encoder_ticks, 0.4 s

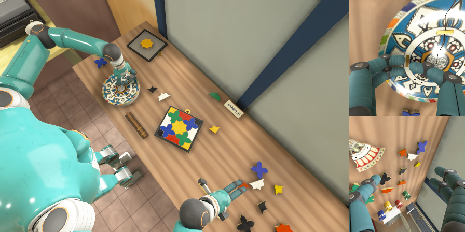R joints 105 118 -88 124 63 -63 42, 477 -517 996, 54 -36 -76, 83 10 55, 96, tips 0 -59 145, 12 58 146, -12 51 146. L joints 89 67 -68 106 -93 85 -115, 489 216 855, 0 0 -100, -99 -11 0, 6, tips 0 12 129, 12 -11 131, -12 -11 131. Torso joints 424. Base. Camera 389 -332 1636, 19 26 -94, 76 -65 -3
3238,3385,1049,3458,2770,1330,2529,96,0,-59,145,12,58,146,-12,51,146,3064,2813,1276,3252,992,3020,741,6,0,12,129,12,-11,131,-12,-11,131,424,0,0,2048

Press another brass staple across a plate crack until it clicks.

3238,3385,1049,3458,2770,1330,2529,96,0,-59,145,12,58,146,-12,51,146,3060,2811,1274,3251,987,3016,740,0,0,9,129,12,-6,130,-12,-7,130,424,0,0,2048
